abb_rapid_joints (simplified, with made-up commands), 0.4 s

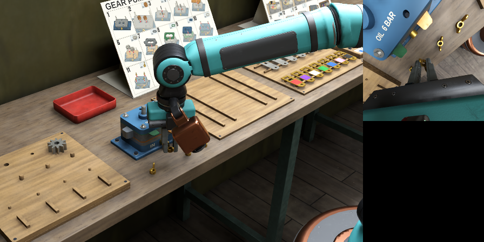R joints 9 4 100 0 76 -95, 686 -98 51, 0 0 -100, -100 6 0, 14. Camera 937 951 795, -22 -82 -53, -97 24 3
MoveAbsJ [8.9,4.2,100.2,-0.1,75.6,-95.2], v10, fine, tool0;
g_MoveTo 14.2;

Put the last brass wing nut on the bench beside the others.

MoveAbsJ [8.5,4.5,103.8,-0.2,71.6,-93.1], v100, fine, tool0;
g_MoveTo 0.3;
